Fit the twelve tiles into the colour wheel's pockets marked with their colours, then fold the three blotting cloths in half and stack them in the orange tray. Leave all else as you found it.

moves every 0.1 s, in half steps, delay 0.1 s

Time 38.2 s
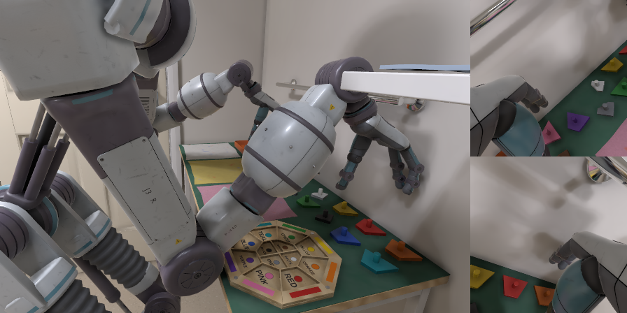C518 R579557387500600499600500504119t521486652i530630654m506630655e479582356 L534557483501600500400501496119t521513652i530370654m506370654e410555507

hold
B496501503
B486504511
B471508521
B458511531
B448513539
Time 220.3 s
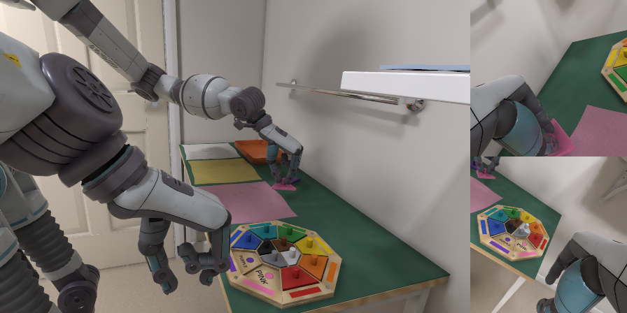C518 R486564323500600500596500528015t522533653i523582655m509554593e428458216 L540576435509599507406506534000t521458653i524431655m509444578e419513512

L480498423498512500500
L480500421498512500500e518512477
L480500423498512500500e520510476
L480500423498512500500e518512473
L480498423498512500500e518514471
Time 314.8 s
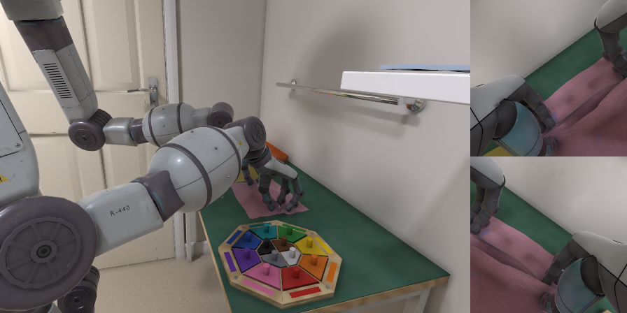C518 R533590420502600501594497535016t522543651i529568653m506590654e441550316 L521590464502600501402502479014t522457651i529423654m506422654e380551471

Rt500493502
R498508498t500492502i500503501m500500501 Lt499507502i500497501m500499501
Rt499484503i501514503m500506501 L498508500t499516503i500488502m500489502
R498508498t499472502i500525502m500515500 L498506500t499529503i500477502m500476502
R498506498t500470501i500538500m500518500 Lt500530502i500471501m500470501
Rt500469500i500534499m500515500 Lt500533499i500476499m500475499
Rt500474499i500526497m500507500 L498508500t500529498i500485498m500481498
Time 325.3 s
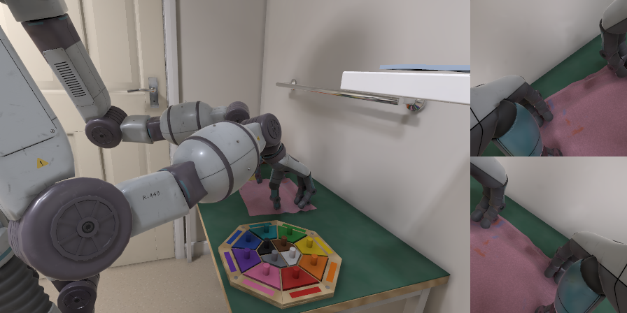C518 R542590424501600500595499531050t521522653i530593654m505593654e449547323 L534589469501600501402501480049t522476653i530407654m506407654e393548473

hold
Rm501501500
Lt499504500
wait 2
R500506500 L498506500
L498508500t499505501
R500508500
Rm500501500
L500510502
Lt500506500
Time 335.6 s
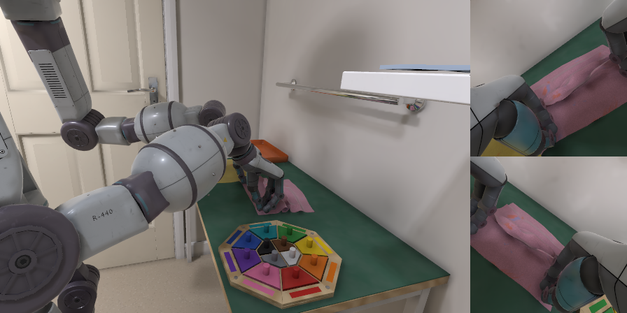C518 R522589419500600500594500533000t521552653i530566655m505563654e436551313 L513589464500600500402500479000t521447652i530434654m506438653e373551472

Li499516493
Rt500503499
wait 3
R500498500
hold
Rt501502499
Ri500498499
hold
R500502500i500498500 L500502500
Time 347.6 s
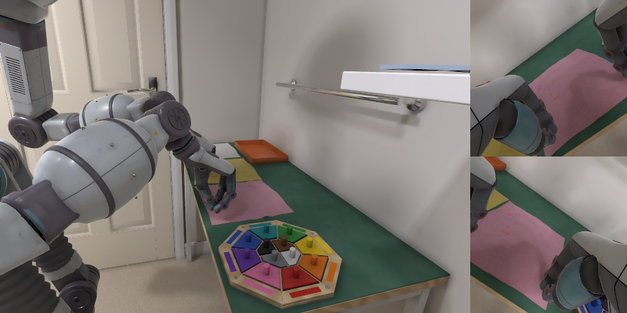C518 R489582405500600500594500533000t520554652i530566655m505563654e411552296 L475582449500600500402500479000t521446652i530434655m506438653e337548466

Rt501501499i501498499m500501500 Lm500498501
Li500501500 B496502500
Ri500498499 Lt500499499 B486506500
Rt501501500m500499500 B472512500
B460518500
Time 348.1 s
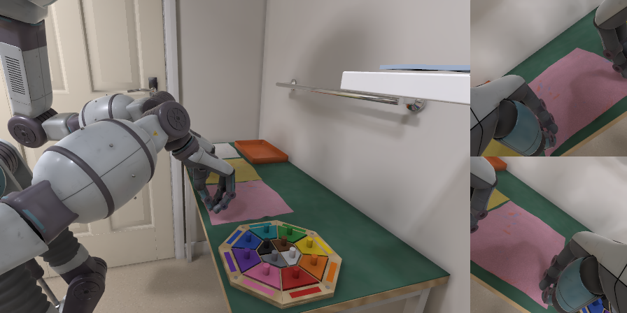C518 R487582405499600500594501533000t520552652i531566655m505564654e409552296 L473582449500600500402500479000t521449652i531434655m506436654e335548467

Rm501499500 B450522500
Rt501502500 Lt501498500 B446524500
Li500501499 B446524500
Lm500501499 B451522500
B459519500
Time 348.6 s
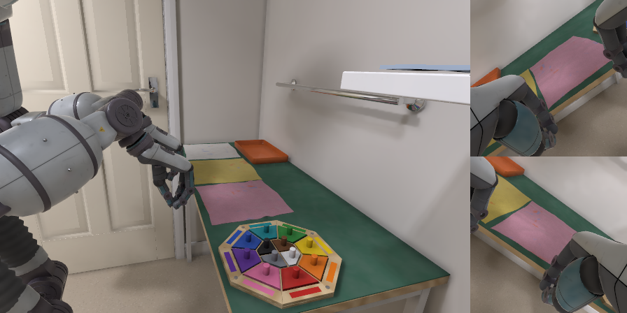C518 R458582408500600500594500533000t520552652i531566655m506564654e381552299 L444582453500600500402500479000t521449652i531434655m506436654e307548470

Lt501498500i499502500 B470514500
B483507500
hold
Lt501497500i500503499
R506504498
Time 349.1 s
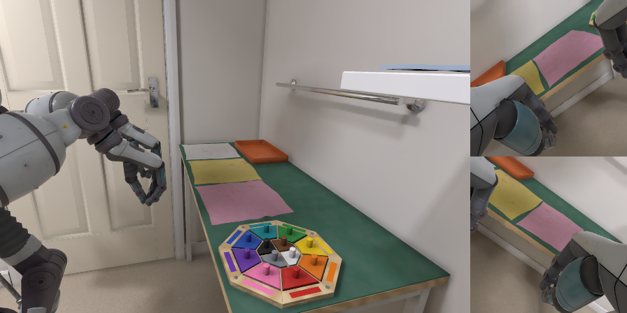C518 R443581411500600500594500533000t520552652i531566655m506564654e366552301 L429582455501600500402501479000t521449653i530434655m506437654e292548472

hold
Li500502499
Lt501498499
hold
hold
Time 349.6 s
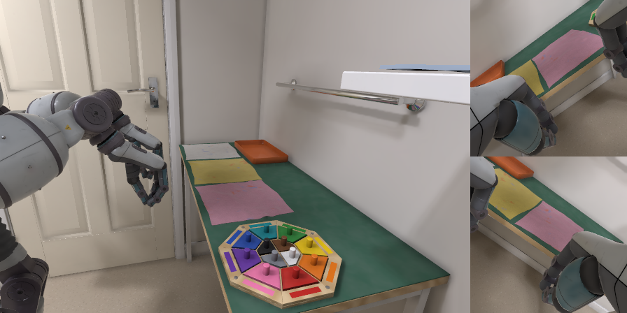C518 R444582410500600500594500533000t520552652i531566655m506564654e367552301 L430582455500600500402500479000t521448653i530434655m506437654e293548472

Lt501497499
hold
hold
Re475508516
Re450514534
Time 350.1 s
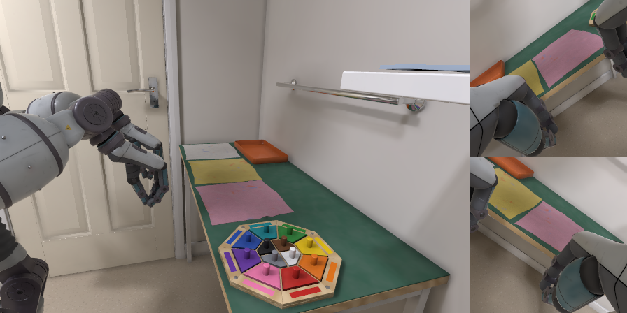C518 R444582410500600500594500533000t520552652i531566655m506564654e366552301 L430582455500600500402500479000t521448653i530434655m506437654e293548472

R498500502e439514543
Re439512547
R500500502e440510549 Lt501498499
R500502500e440510551
Re442506553
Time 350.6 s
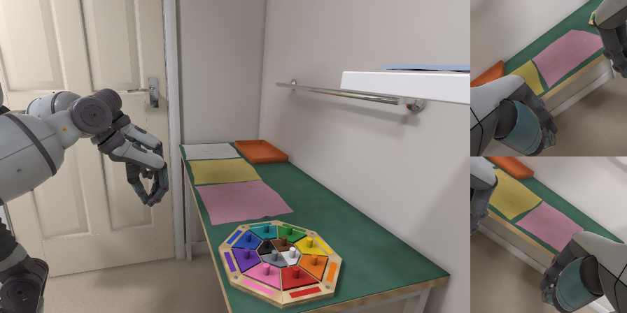C518 R444582410499600500594501533000t520552652i531566655m506564654e352555312 L430582455500600500402500479000t521448653i530434655m506437654e292548472

Re442504555
R500498502500500498500t501500500i500499500m499500500e446502550 Lt501498500i500501500m500500501
R500502500502496496500t500491501i500508502m499508501e456500529 L500502500500502496500t500507501i500493501m500491501
R504502496505494492500t500476501i501522501m500518501e468496500 L504502498499506490500t501518501i500482501m500482501
R507508491511488485500t501471501i500526501m500530500 L508506495499514482500t501524501i500473500m500468502
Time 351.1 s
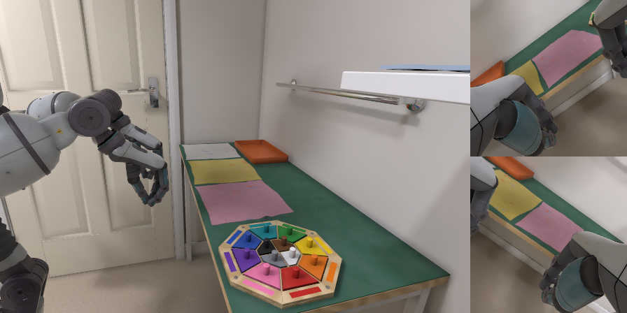C518 R444582410500600501594499534000t520551653i531567655m505565655e338556324 L430582455501600500402501479000t521449653i530433655m505435654e292548472

R511510489514482479500t500475500i499522499 L510510495498518474500t500526500i499478500m500477500
R509512487516480477500t500487499 L510512495500520470500t500516500i499486499m500486499
R509512487518480477500m500505500 L510512495498520470500
R509514487518480477500t501499500 L512512495498520470500
R511514489518480477500 L512514497498520470500
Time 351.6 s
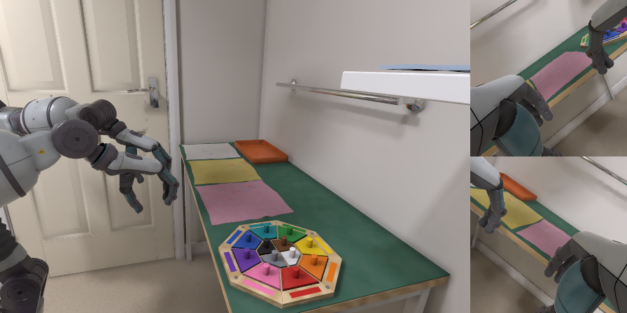C518 R447584408517598514586479547055t521520653i530596655m505595655e336553308 L434584453522597497403522494054t521479654i529405655m505405655e283543479

R511512489518480477500 L512512497498520470500
R511514487518478477500i500500499 L512512497498520470500
R511514487518478477500 L512514497498520470500
R513514487518480477500 L512514497496520470500
R513514487518480477500 L514512497496520470500
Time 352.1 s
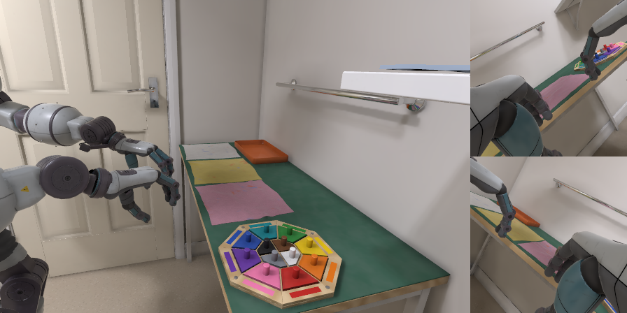C518 R451587406533589533568454557056t521520653i530596654m505596655e341546287 L438587452546588490412547511055t521480654i529404655m505404654e280536490

R513516487518480477500 L514512499498518470500
R515516487520486476500 L514516497498514470500
R517516487520492474500 L514516495498508468500
R513516491520500474500 L514516495497498466500
R514514493522508474500 L512516493496490468500
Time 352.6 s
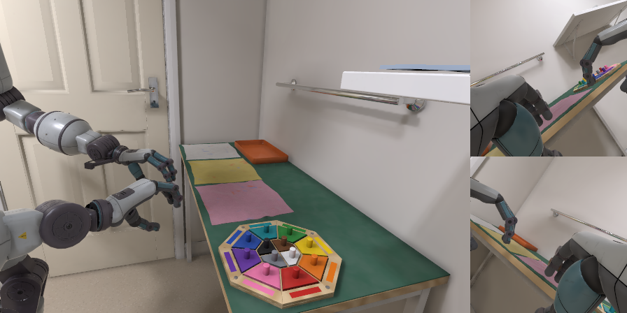C518 R456590404545573552547431555056t521520653i530596654m505596655e348541277 L442590450566572480431569521055t521480654i529404655m505404654e284534497

R514514493522514474500 L511516491496486468500
R514516493522516474500 L514516493496484468500
R514518495520516476500 L514518493496484468500
R516516495520516476500 L515518493496486468500
R518516495520514476500 L515518493496486468500
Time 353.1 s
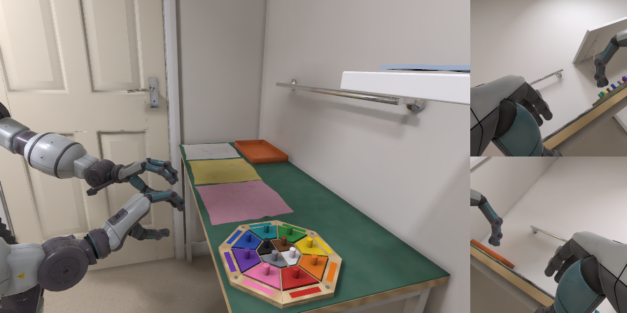C518 R460593402565549558533413535056t521520653i530596654m505596655e337548294 L446593448586548486453587512055t521480654i529404655m505404654e285545474

R516518495520514476500 L515518493496484468500
R516516495520516476500 L515518491496484470500
R516516495520516476500 L517518491496486470500
R518516497522514474500 L517516493496486468500
R518516497520514476500 L517516493496486470500
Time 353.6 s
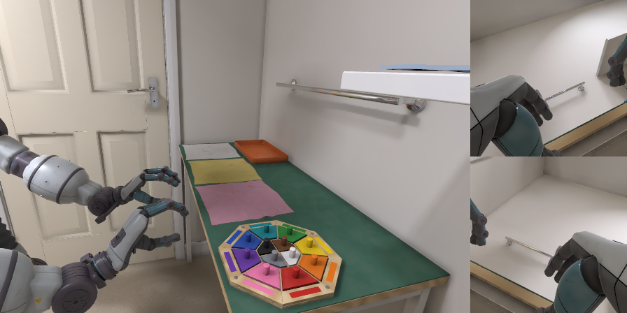C518 R465596400580521556516402514056t521520653i530596654m505596655e338554313 L451596447598521496479598503055t521480654i529404655m505404654e297553456

R514512497515510485500 L514514493496490480500
R508506499507506491500 L510508495499494488500
R502502500504504496500 L504502500500496494500
L500500500
hold
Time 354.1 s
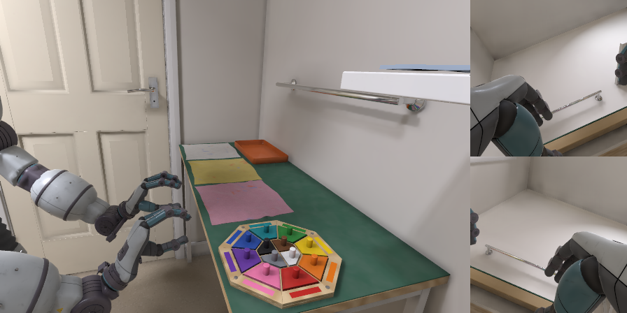C518 R467598399586503551503400502056t521520653i530596654m505596655e345557324 L454598446600503504497600500055t521480654i529404655m505404654e310556448

hold
hold
Lt500499500i500502500m500501500
R504502502t500496500i500504500m500504500 L502502502t500503500i500498500m500497500
R508504501t500494500i500506500m500507500 L506502502500498500500t500506500i500494500m500494500
R516506505500502500500 L514504503500496500500t500507500m500493500
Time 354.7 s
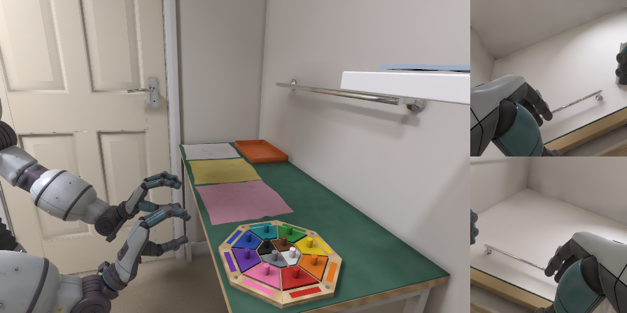C518 R468598399586503550503400501057t521519653i530597654m505597655e345557325 L454598446600503504497600500055t521480654i529404655m505404654e310556448

R523506506498506500500 L522508504500496500500
R529508510498508500500 L529510506500494502500
R529512510500506500500 L529512508500494502500
R531510510500506500500 L531510506500494500500
R533506510 L533506508500494500500
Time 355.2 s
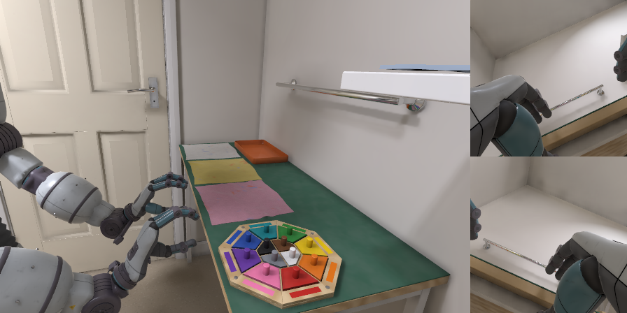C518 R474600401588503547503400502068t521514653i530602654m505602655e351557330 L460600447600504508496600500068t521486654i529398655m505398654e316557445

R533504512 L533504508
R535500509 L531502510
R533502510 L531502508
R535500509 L533500508
R535500509 L533500508
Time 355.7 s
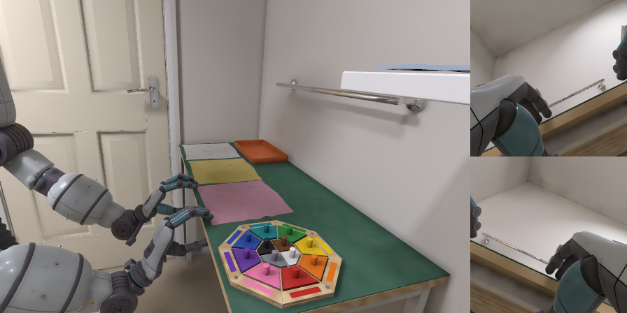C518 R483601404589503545503400502068t521514653i530602654m505603655e359558334 L468601449599503511497600500068t521486654i529398655m505398654e326557445

R533500510 L533500510
R527504508 L525506508
R521508506 L518508505
R510510503 L510510501
R504508502 L504508502
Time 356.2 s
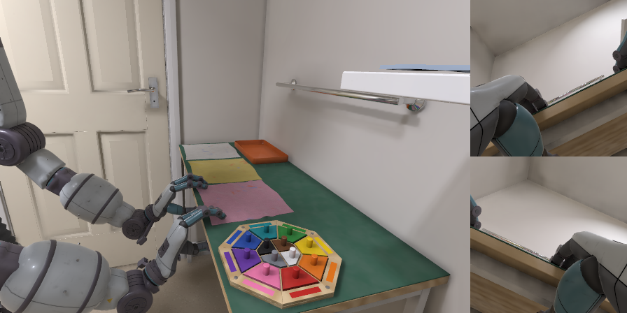C518 R490602406589503545503400502068t521514653i530602654m505603655e367557338 L476602451599503511497600500068t521486654i529398655m505398654e334557446

R500506500
hold
Lm501501500
hold
Li501501500
L500502500i501502500m500502500
R500502500
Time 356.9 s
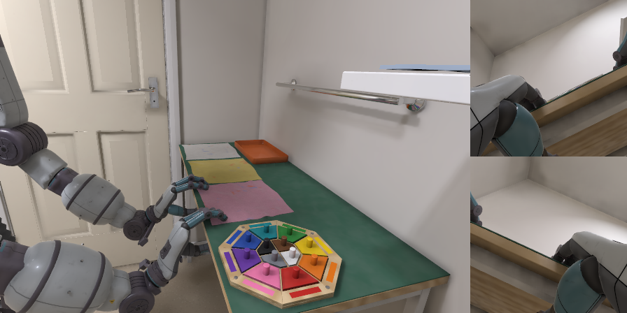C518 R491603406589504545503400502068t521514653i530602654m505603655e369557339 L476603452599504511496600500070t521487654i530397655m506397655e335557446

Li500502500
R500502500
R500502500 Li499503500m500503500
hold
R500502500m501499499
L500504500m499503499
R498502500 L498504498
R494502498i500498501m500498500 L494502498i500504500
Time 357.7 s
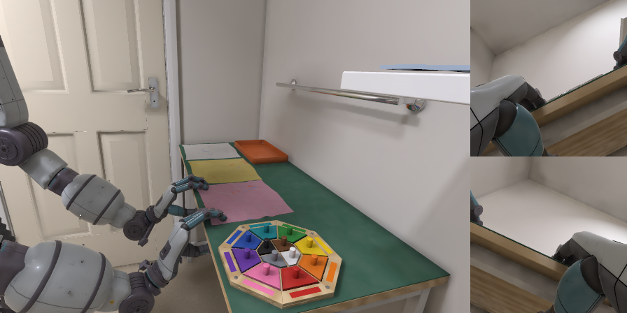C518 R491604406589504545503400502069t521514653i530603654m506604654e369557339 L476603451599503511497600500070t521487654i530397655m506397655e336557446

R486500497 L488502497m500504499
R480500496m500497500 L482502495i500504499
R477500494m500497500 L479500494
R477500494m500497500 L479500494i500505499
R477500494i499497499 L479502494
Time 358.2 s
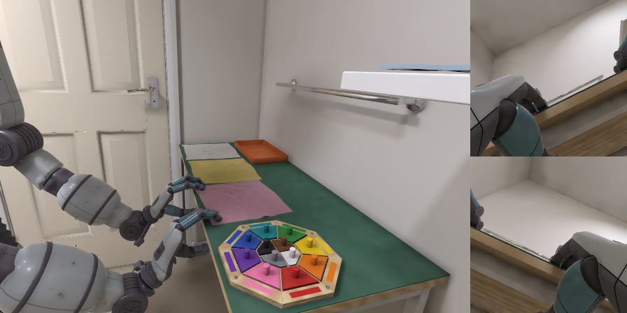C518 R487604405589504545503400502069t521514653i530603655m506604655e365557338 L473603451599504511496600500069t521487654i530397654m505397654e332557445

R477502494m500496499 L481502493m501504500
R477500494 L481502493
R479500494 L481502493
R483502493i500498500 L484502495i500504500
R490500497i501498500 L490500497
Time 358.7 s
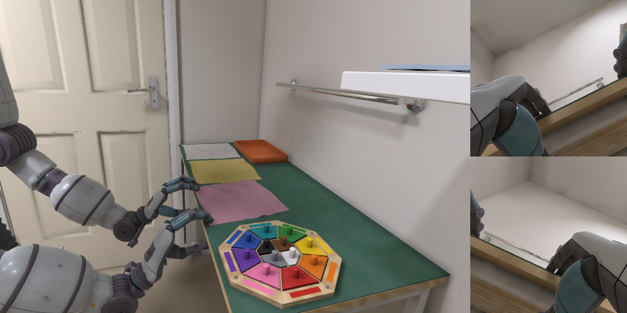C518 R481604404589504545503400502068t521514653i529602654m506603654e360558335 L469603449599504511496600499069t521487654i530398654m506397655e327557445

R494500498 L494502498i500504501m500504499
Rm500496500
Ri500499500
Li501503500
Rm500496499
R500500500i501500500
R500498500i500501500
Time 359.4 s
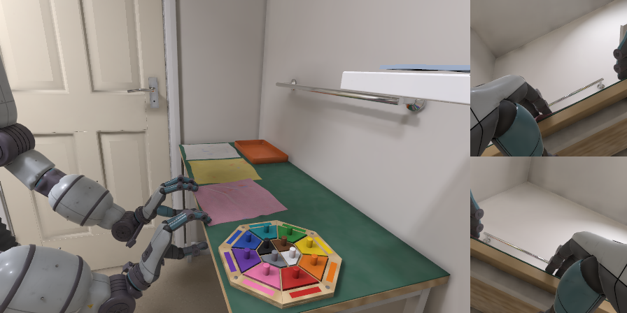C518 R481603403589504545503400502068t521514653i530601654m506602655e358558335 L468603449599504511496600500068t521487654i530399655m506398655e326557445

R502494500500502500500 Lm500503499
R504488500
R512488503m500499500 Li500502500
R521494506m500502500
R527498508m500503501
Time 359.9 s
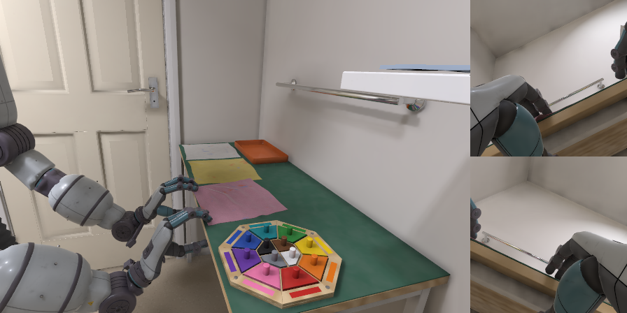C518 R482601404590504544503400502066t521514653i530602654m506599654e358558335 L468603449599504511496600500068t521487654i530399655m506398654e326558445

R529500508 Li499502499
R525502506
R516510505m500501500
R510512503
R504512502 Lm499503499
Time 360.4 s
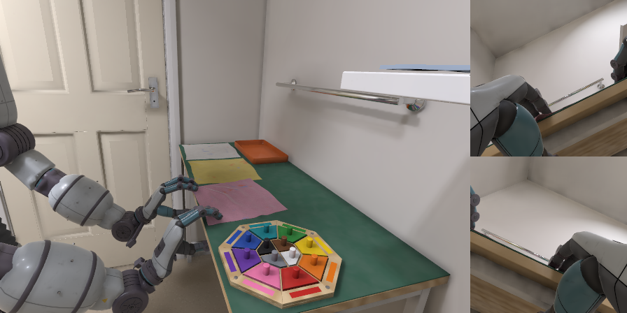C518 R488602405590503544503400502068t521514653i530602654m506602655e365557338 L468603449599504511496600500068t521487654i530398654m506398654e326557444

Li500501500
R500502500
hold
Lm500503500
hold
R500502500 Lm501503500
R500504500 Li500501501
R500506500 L500502500
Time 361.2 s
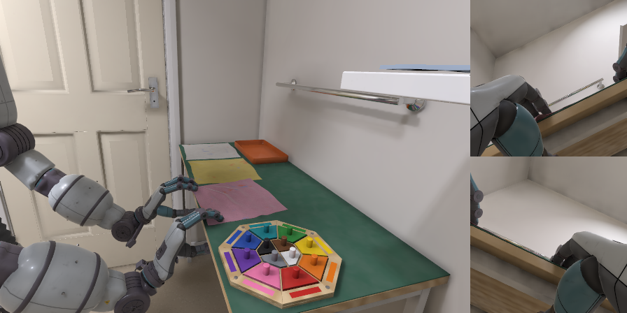C518 R489604405590504544503400502068t521514653i530602654m506603655e366557338 L468603449599504511496600500069t521487654i530398654m506398654e326558445

R500506500
R500506500
hold
Ri500497500m500497499
hold
R498506500i500496500 Li501501499
Rm500496500
R494506498i500495500
R488504497m501495500
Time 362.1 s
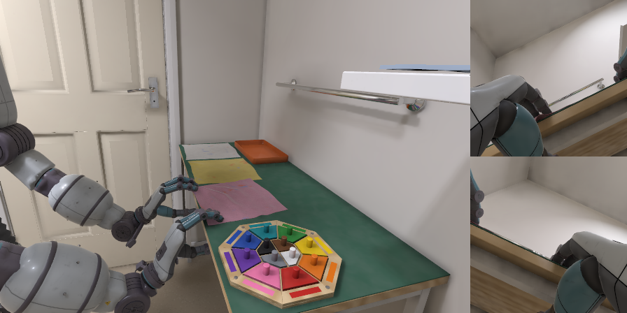C518 R489604405590503544503400502070t521514653i530605654m506605654e367557339 L468603449599504511496600500069t521487654i530398654m506398654e326557445

R484504495i500494500m501494499
R484506495500500500500i500494500 Li499501500
R484506495i500494500m500494499
R482506495i500494500m500493499
R481504493i500493500
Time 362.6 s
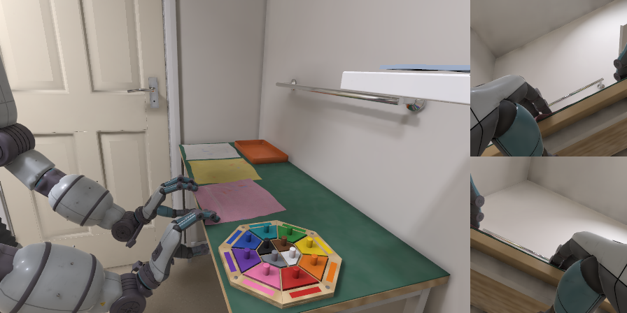C518 R486604405590503544503400502070t521514653i530604655m506604655e364557338 L468603449599504511496600500069t521487654i530398654m506398654e326557445

R481506493m500493498
R481506493m500493498
R481506493m500492498
R482506495i499493499
R486506495
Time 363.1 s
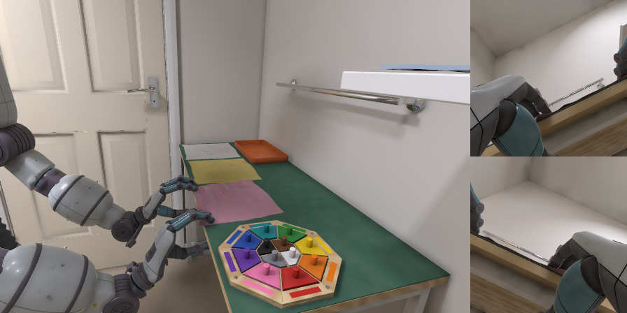C518 R482604404590504544503400502069t521514653i530603655m506604655e360558336 L468603449599504511496600500069t521487654i530398654m506397654e326557444

R490506497 Li500502501
Ri500493500
Rm500492498 Lm500504499
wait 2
R494504498t500503500i500499500m500498500 L500500500t500497500i500503500m500501500
R494502496t500505500i501500500m500499500 L500498500t500496499i500504499
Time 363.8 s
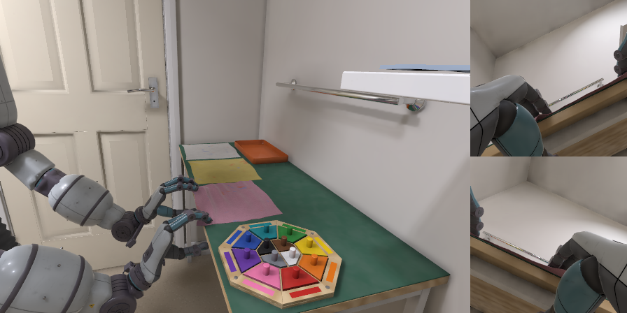C518 R481604403590503544503400502068t521514653i529602655m506603654e359558336 L468603449599504511496600500069t521487654i530398655m506398654e326557444

R496498498m500500501 L500494500
R498492498t500504500i500500499m500499500 L500490500t500496500i500505500m500501500
R498490500t500504500i500501500 L500490498t500496500i500505500m500499500
R498490500i500501500 L500490498i500505500m500499500
R500490500t500503500 L500492500t500496500i500505500
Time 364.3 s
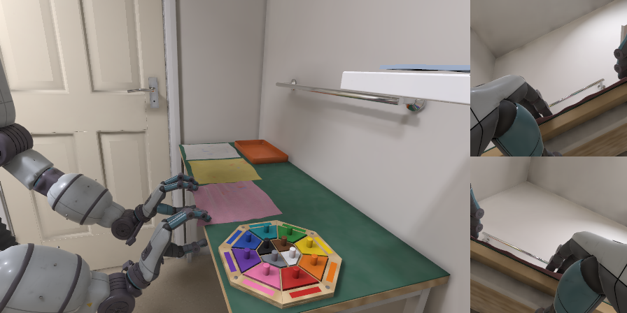C518 R480602403590503544503400502063t521520653i530604654m506603655e357558335 L468601449599504511496600500059t522481653i530404655m506398654e324558444

R500492498t500503500m500501500 L500492500i500505500
R498492498t500503500 L500492500t500497500i500505500
R498492498 L498492500t500497500i500505500
R500492500t500502500 L498494500t500497500i500505500
R500496500t500502500 L498496500t500497500i500505500
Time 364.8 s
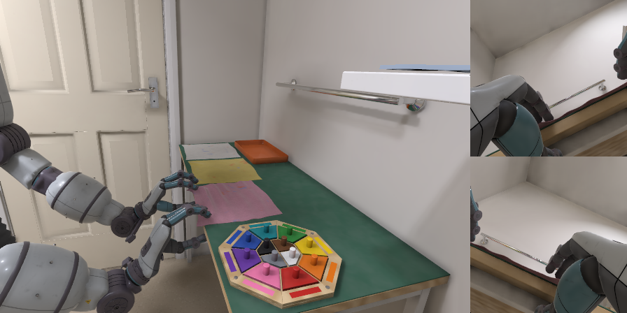C518 R480599403590503544503400502060t522524653i530604655m506604655e355558334 L468598449599504511496600500051t522476653i530412655m506398654e323558444

Rt500502500 Lt500497500i500505500
Rt500502500 Lt500497500i500505500
Rt500502500 Lt499497500i500505500
Rt499502500 Lt499497500i500505500
Rt499502500 Lt500497500i500506500
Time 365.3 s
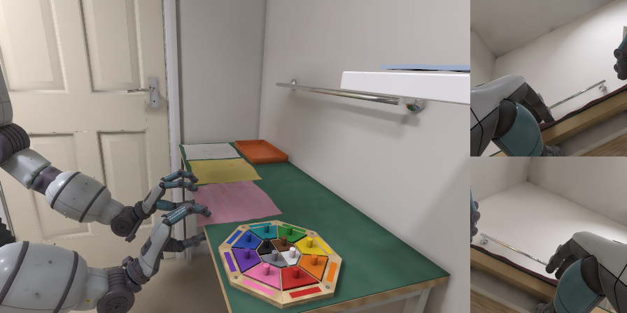C518 R480599403590503544503400502057t522526653i530604655m506604655e355558333 L468598449599503511497600500044t521472653i530419655m506398654e322557444

Rt500502500 Lt500497500i500507500
Rt500502500 Lt500497500i500502499
Rt500502500 L502504500t500497500i500502499
Rt500502500 Lt500497500
Rt500502500 Lt500497500
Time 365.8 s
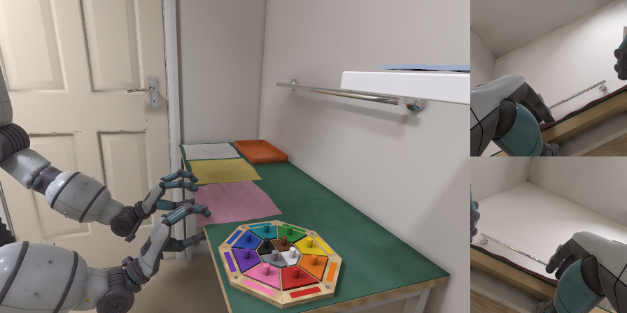C518 R480599403590503544503400502054t521529653i530604655m506604655e355558333 L468598449599503511497600499039t521468653i530419655m506398654e322557444

Rt500502500 Lt500497500
Rt500502500 Lt500497500
Rt500502500 Lt500497500
Rt500502500
Rt500502500 Lt500497500
hold
Rt500502500 Lt500497500
Lt500499500i500505499m500501500
Rt499502500 Lt500496499i500508498m500503500
Lt500492497i500510497m500504499
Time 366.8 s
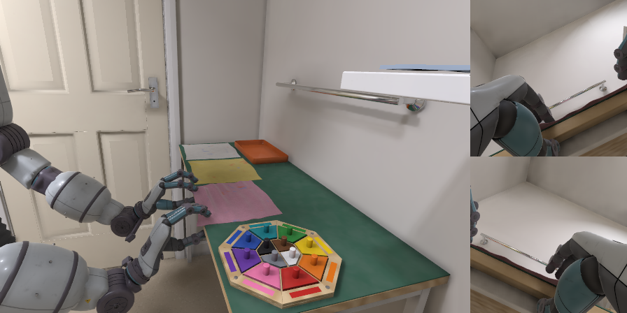C518 R480599403590503544503400502049t522534653i530604655m506604655e355558333 L468598449599503511497600499033t522462653i530419655m506398654e322557444

Rt500502500
Li500510498m500502500
hold
Rt500501500
hold
Rt500501500
hold
Rt500501500
Rt500502500
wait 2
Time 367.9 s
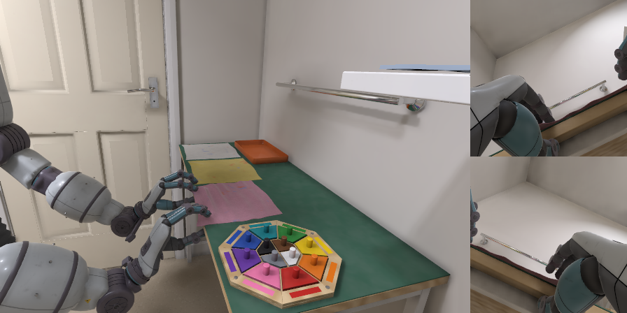C518 R480599403590503544503400502044t522539653i530604655m506604655e355558333 L468598449599503511497600499030t522461653i530419656m506402654e322557444

Rt500501500
Rt499502500
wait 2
Rt500499500i500498500m500499500
Rt500503499i500496500m500498500
Rt501506498i500494500m500496500
Rt501507498i500495500
Rt501507498i500496500m500497499
Rt500507498i500497500m500497499
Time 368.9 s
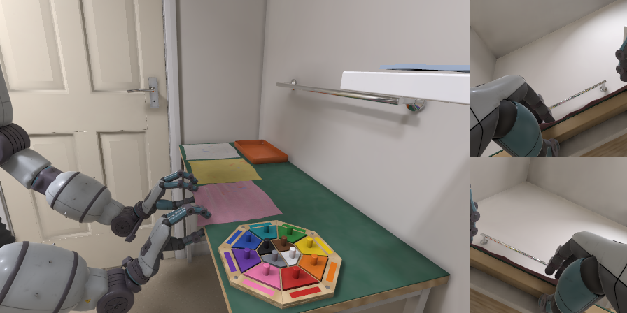C518 R480599403590503544503400502037t522542653i530598655m506600655e355558333 L468598449599503511497600499030t522461653i530419656m506402654e322557444

hold
Ri500498500
Rt501507498m500499500
Rt501508498m500499500
Ri500499499m500499500
Rm500499500
Ri500499500
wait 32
R500500500 L500500500500500500500
hold
